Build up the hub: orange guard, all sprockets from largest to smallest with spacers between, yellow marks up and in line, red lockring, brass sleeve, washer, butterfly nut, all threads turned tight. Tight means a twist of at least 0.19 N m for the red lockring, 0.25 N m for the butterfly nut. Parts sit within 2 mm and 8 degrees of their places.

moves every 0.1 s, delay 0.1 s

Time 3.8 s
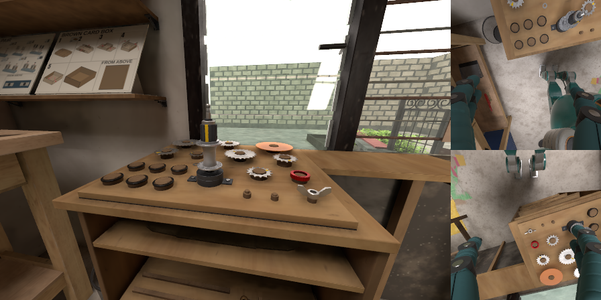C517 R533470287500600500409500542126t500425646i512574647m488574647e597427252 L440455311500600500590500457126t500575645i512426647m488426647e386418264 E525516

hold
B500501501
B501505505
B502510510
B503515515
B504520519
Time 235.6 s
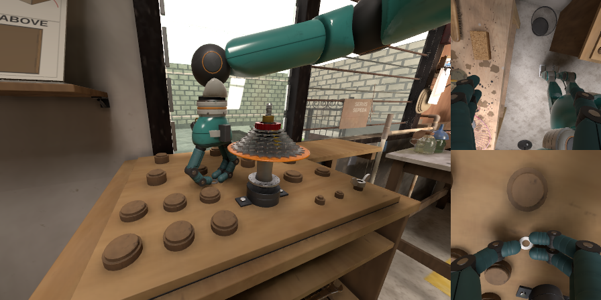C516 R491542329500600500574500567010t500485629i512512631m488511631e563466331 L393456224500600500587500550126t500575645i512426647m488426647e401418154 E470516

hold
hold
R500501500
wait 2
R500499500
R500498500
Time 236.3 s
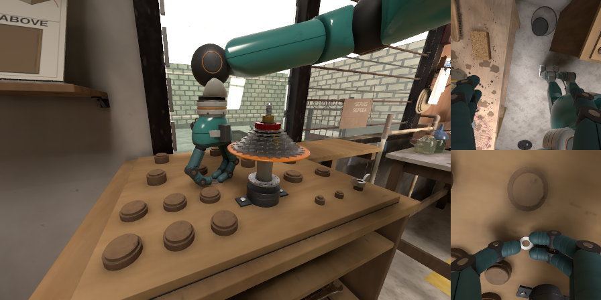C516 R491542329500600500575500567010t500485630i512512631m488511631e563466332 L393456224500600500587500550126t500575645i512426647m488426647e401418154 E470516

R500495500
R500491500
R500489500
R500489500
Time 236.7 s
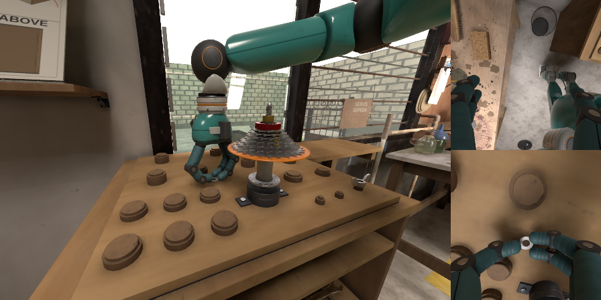C516 R491540329500600500574500567010t500485630i512512631m488511631e563465331 L393456224500600500587500550126t500575645i512426647m488426647e401418154 E470516

R500492500
R499494500
hold
hold
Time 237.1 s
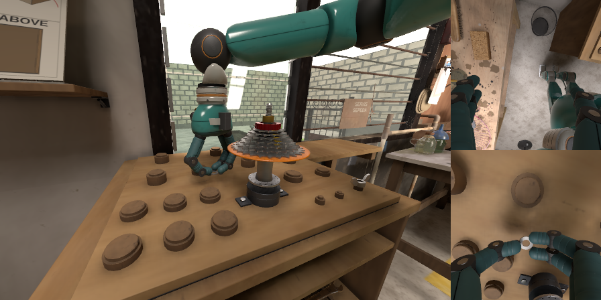C516 R491536329500600500574500567010t500485630i512512631m488511631e563463331 L393456224500600500587500550126t500575645i512426647m488426647e401418154 E470516

hold
R502491500500496500500
R504480499500491500500
R505466497501484500500
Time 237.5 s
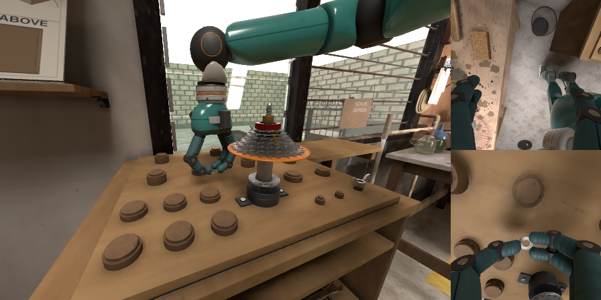C516 R491534329500600500573500568010t500485630i512512631m488511631e564463331 L393456224500600500587500550126t500575645i512426647m488426647e401418154 E470516

R507455495501478500500
R508446494500475500500
R509445494500474500500e511474493
R509450495500475500500
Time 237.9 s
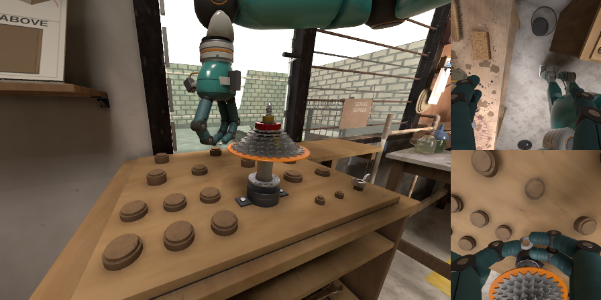C516 R494516327500600501550499587010t500485629i512512631m488511631e568455329 L393456224500600500587500550126t500575645i512426647m488426647e401418154 E470516

R510460494500478499500
R516475490500481499500
R523488485500482500500
R531496480500481500500
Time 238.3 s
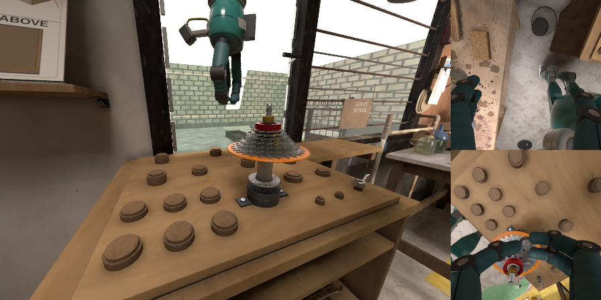C516 R499499324499600502518499598010t500485629i512512631m488511631e573447326 L393456224500600500587500550126t500575645i512426647m488426647e401418154 E470516

R535500477500480499500
R529501481500484499500
R520501487500489500500
R510501493500494500500
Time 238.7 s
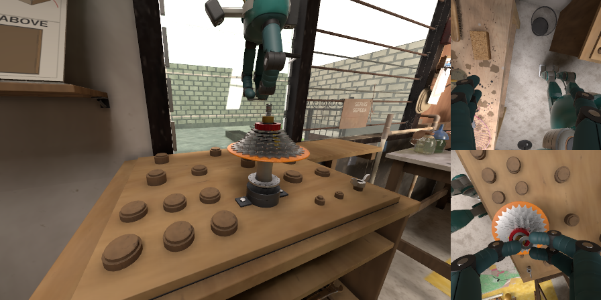C516 R511498316499600502493498600010t500485629i512512631m488511631e586446320 L393456224500600500587500550126t500575645i512426647m488426647e400418153 E470516

hold
R500500500
Rt500503499i500496498m500496498
hold
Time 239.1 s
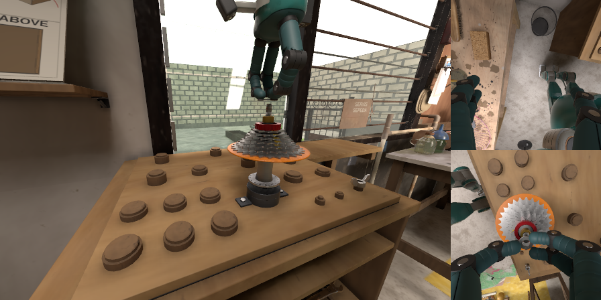C516 R515498313499600502486498599010t500485629i512512631m488511631e589446319 L393456224500600500587500550126t500575645i512426647m488426647e401418153 E470516

R500502500
R500505501
R500506501
R500506500500500499500
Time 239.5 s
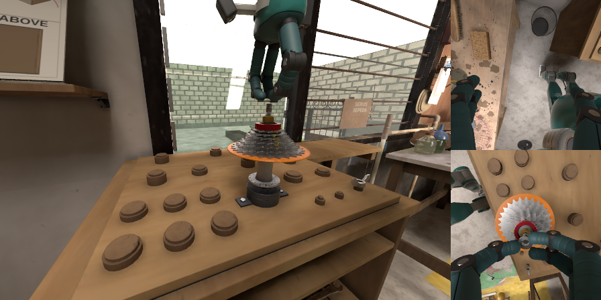C516 R515499313499600502486498599010t500485630i512511631m488511631e589446319 L393456224500600500587500550126t500575645i512426647m488426647e401418154 E470516

R500505499
hold
hold
hold
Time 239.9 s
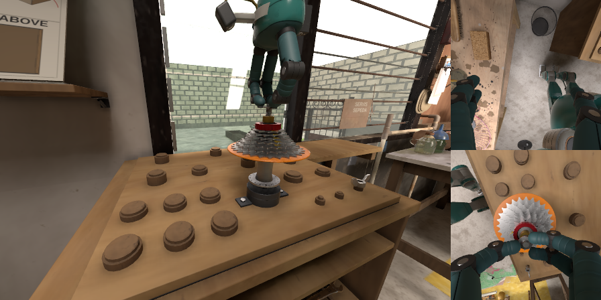C516 R515501313500600502486498599010t500485630i512511631m488511631e589447319 L393456224500600500587500550126t500575645i512426647m488426647e401418153 E470516

R501506500
R501511500
R500508500
Ri500498499m500498499
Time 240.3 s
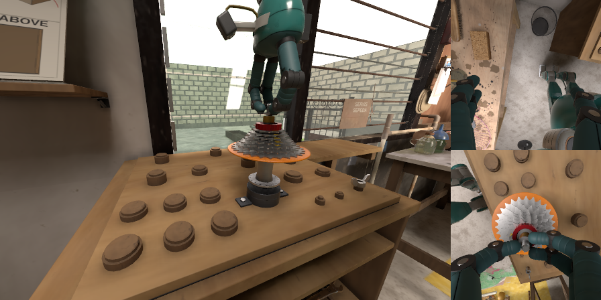C516 R515504313500600502486498599009t500485630i512511631m488511631e589448319 L393456224500600500587500550126t500575645i512426647m488426647e401418154 E470516

R500500500t500501500i500499500m500499500
Rt500499500i500501500m500501500
Rt500497500i500502500m500502500
Rt500496500i500504500m500504500
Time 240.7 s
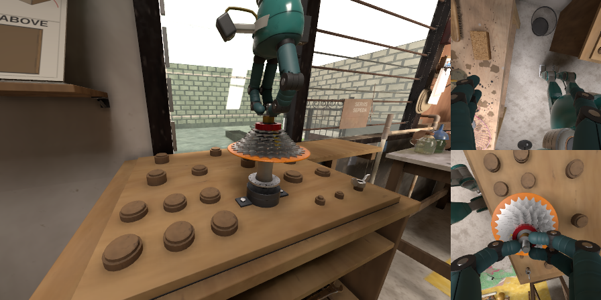C516 R515504313500600502486498599010t500484630i512512631m488511631e589448319 L393456224500600500587500550126t500575645i512426647m488426647e401418154 E470516

Rt500495500i500505500m500505500
Rt500498500i500505500m500506500
Rt500500499
hold
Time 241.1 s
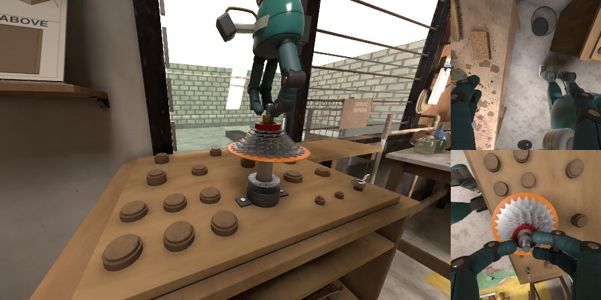C516 R515504313500600502486498599020t500480630i512517631m488517631e589448319 L393456224500600500587500550126t500575645i512426647m488426647e401418153 E470516

hold
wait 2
R500491500
R500482500
R500479500
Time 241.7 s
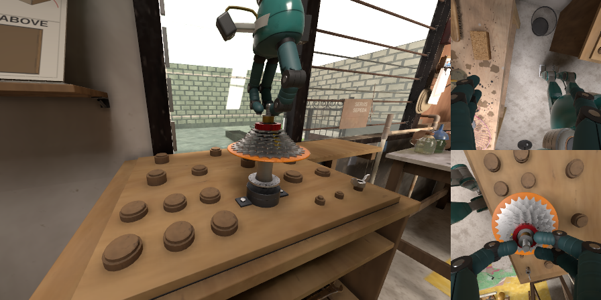C516 R515503313500600502486498599021t500480630i512518631m488518631e589448319 L393456224500600500587500550126t500575645i512426647m488426647e401418153 E470516

R500481500
R499488501e499492498
Re500496499
R500500500
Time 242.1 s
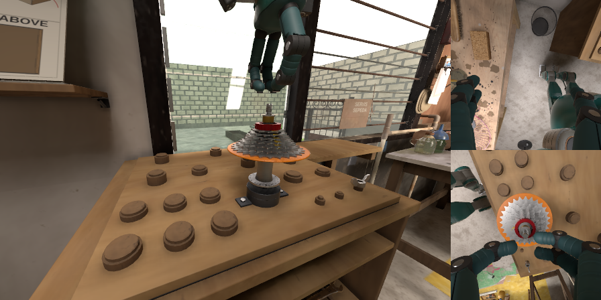C516 R515495314500600502486498599021t500480630i512518631m488518631e589445318 L393456224500600500587500550126t500575645i512426647m488426647e401418154 E470516

hold
hold
Rt500494506i500506506m500506506
Rt500477516i500523515m500523515
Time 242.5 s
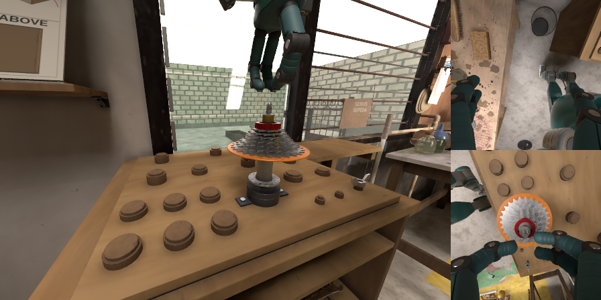C516 R515495314500600502486498599021t500480630i512518631m488518631e589444318 L393455224500600500587500550126t500575645i512426647m488426647e401418154 E470516

Rt500461517i500543516m500543516
Rt500458509i500547508m500547508
Rt500470501
Rt500482498i500515498m500515498
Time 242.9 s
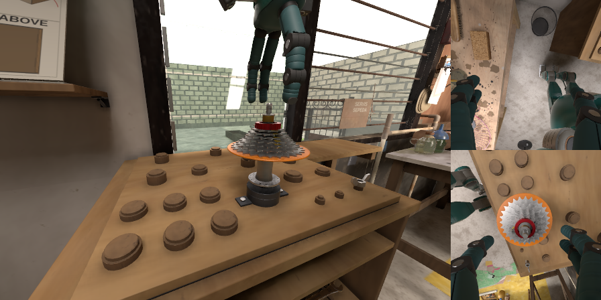C516 R515495314500600502486498599099t500443648i512559649m488559649e589444318 L393455224500600500587500550126t500575645i512426647m488426647e401418154 E470516

Rt500492498
Rt500496499
R501501500t500503499i500496500m500496500
R508505501500499500500t500511500i500488500m500488500
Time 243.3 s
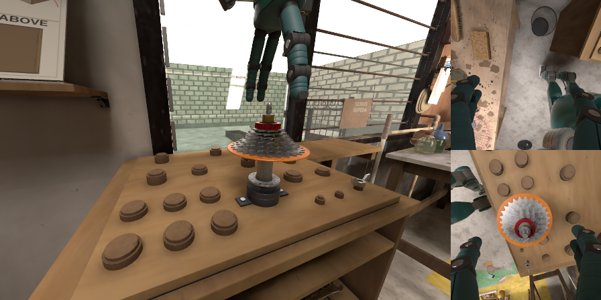C516 R515495314500600502486498599126t500425646i512574647m488574647e589444318 L393455224500600500587500550126t500575645i512426647m488426647e401418154 E470516

R518511502500498500500t500511500m500489500
R531519505500496500500t500510499i500490499m500490499
R542526506500495500500t500507499i500490499m500490499
R549530507499494500500t500506500i500489500m500489500
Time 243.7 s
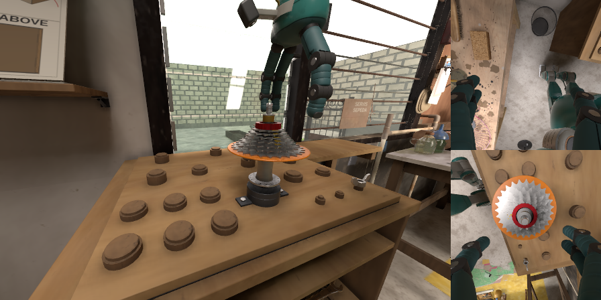C516 R525501315500600502481498598103t500439646i512559647m488559647e597446314 L393456224500600500587500550126t500575645i512426647m488426647e401418154 E470516

R552532507499493500500t500506500i500488500m500488500
R554533507500493500500t500506500i500488500m500488500
R553533507500493500500t500507500i500488500m500488500
R549531507500493499500t500508500i500488500m500488500e520493461
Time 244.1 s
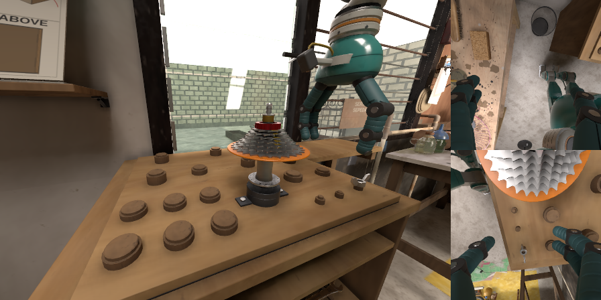C516 R547515318499600501472499596082t500446646i512545647m488545647e614444294 L393455224500600500587500550126t500575645i512426647m488426647e401418154 E470516

R544527506500494499500t500509500i500488500m500488500e514495469
R534520505500496500500t500509500i500488500m500488500
R523514503500497500500t500509500i500488500m500488500
R511507501t500510500i500495500m500495500
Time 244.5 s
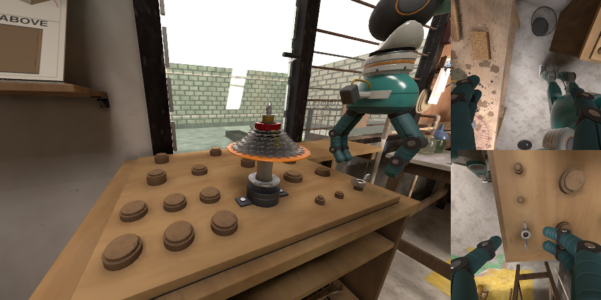C516 R562525320499600500465500594060t500456646i512532647m488532647e620442280 L393456224500600500587500550126t500575645i512426647m488426647e401418153 E470516

Rt500512500i500495500m500495500
R500500500t500512500i500496500m500496500
Rt500505500i500499500m500499500
Rt500503499i500495499m500495499
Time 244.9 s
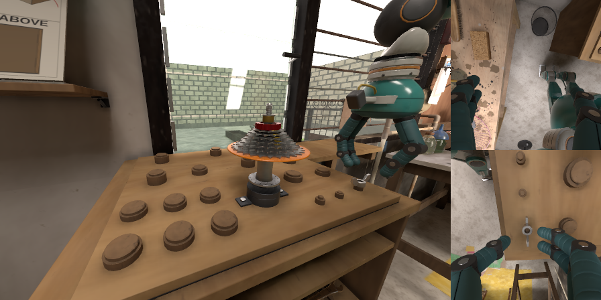C516 R565527320500600500464500593037t500470646i512524647m488524647e621441278 L393456224500600500587500550126t500575645i512426647m488426647e401418154 E470516

R500501500t500505500i500499500m500499500
R499506500t500503500i500498500m500498500
R499512500t500506499i500496499m500497499
R500515500t500502500i500501500m500501500
R500516500
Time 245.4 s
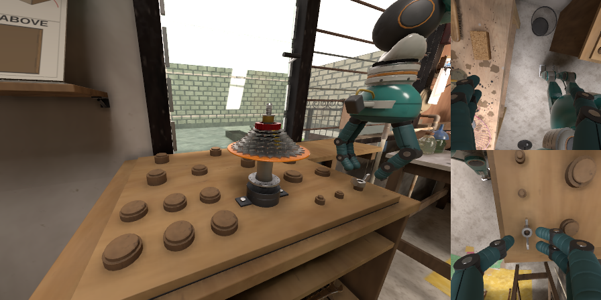C516 R565529320500600500464500593031t500474646i512522646m488522646e620441280 L393456224500600500587500550126t500575645i512426647m488426647e401418154 E470516

R500514500
R500511500
hold
R500502500
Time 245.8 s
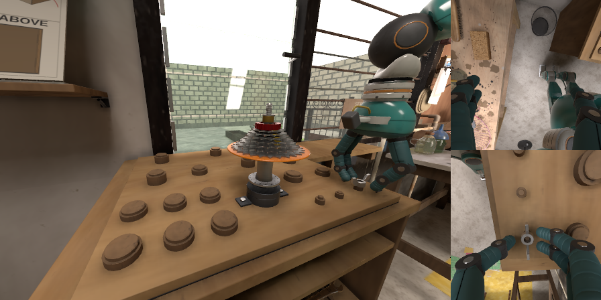C516 R565536320500600500464500593030t500476645i512523646m488523646e619442283 L393456224500600500587500550126t500575645i512426647m488426647e401418154 E470516

hold
Rt500505500i500495500m500496500
hold
Rt500505500i500495500m500496500
Rt500505500i500495500m500496500
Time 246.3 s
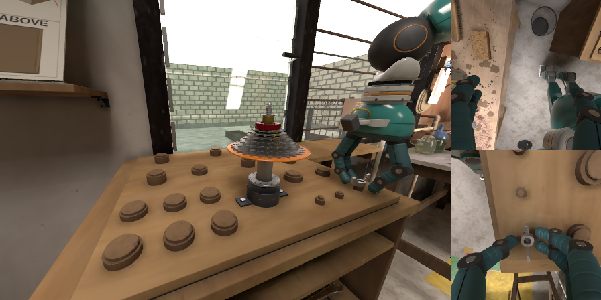C516 R565536320500600500464500593026t500479646i512521646m488521646e619442283 L393456224500600500587500550126t500575645i512426647m488426647e401418154 E470516

Rt500505500i500495500m500496500
Rt500505500i500495500m500496500
Rt500505500i500495500m500496500
Rt500500499i500500499m500496500
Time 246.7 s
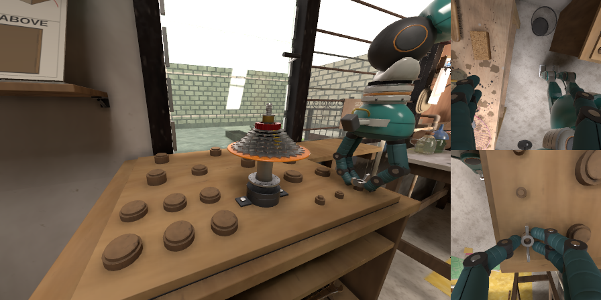C516 R565536320500600500464500593014t500485646i512515647m488516646e619442283 L393456224500600500587500550126t500575645i512426647m488426647e401418154 E470516

Rt500499499i500500499m500495500
Rt500504499i500497499m500499500
Rt500508498i500494499m500498499
Rt500507498i500496499m500500499
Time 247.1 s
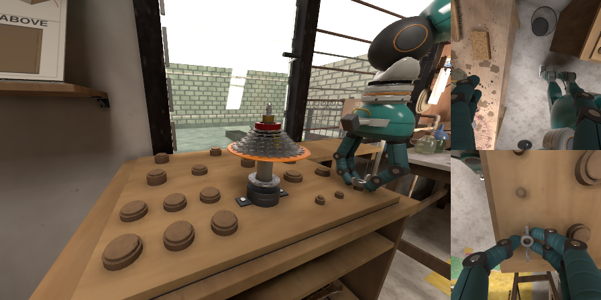C516 R565536320500600500464500593012t500485645i512514646m488513647e619442283 L393456224500600500587500550126t500575645i512426647m488426647e401418154 E470516

Ri500496499m500498499
Ri500495498m500497498
R500499500
R500498500
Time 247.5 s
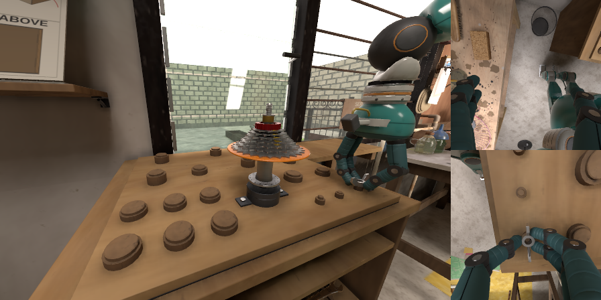C516 R565536320500600500464500593011t500487645i512514647m488514646e619442283 L393456224500600500587500550126t500575645i512426647m488426647e401418154 E470516

R500495500m500497499
R500492500
R500491500
R499490500
